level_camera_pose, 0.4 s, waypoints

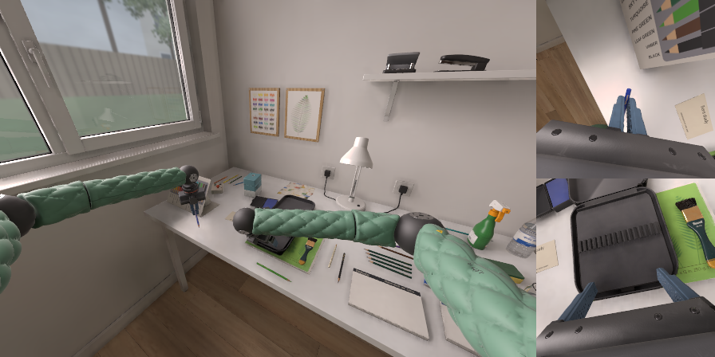R -17 582 612, 28 84 47, 86 0 -51, 104. L -360 559 773, -3 100 6, 90 0 44, 7. Base. Camera 640, 0 44 90, 100 0 0
R496646403528584547586500449104 L410640443497600506590500544007 B500500500

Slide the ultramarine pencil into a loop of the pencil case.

R496646403528583548586500449104 L439638437501600510600500490000
